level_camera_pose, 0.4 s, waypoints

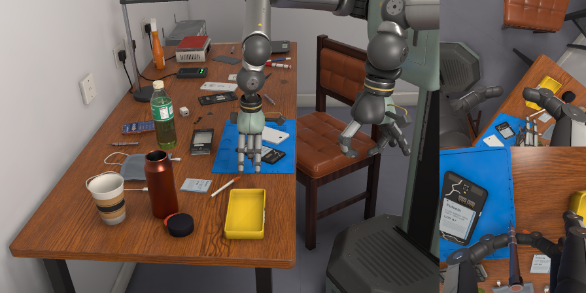R 36 705 1180, -4 100 1, -14 0 -99, 5, tips 0 -13 129, 23 81 144, 0 10 131, -23 81 144. L 266 553 884, -17 98 -8, -91 -18 -37, 26, tips 0 23 129, 23 -102 129, 0 -21 131, -23 -102 129. Base. Camera 770, -4 49 87, 100 8 0
R509676545496600501486500401005t500500500i500500500m500500500r500500500 L566638471483598492409482463026t500500500i500500500m500500500r500500500 B500500500

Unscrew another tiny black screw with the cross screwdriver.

R511674559497600502454501411000t500521484i500501500m500467466r500501500 L566638471483598492409482463027t500501500
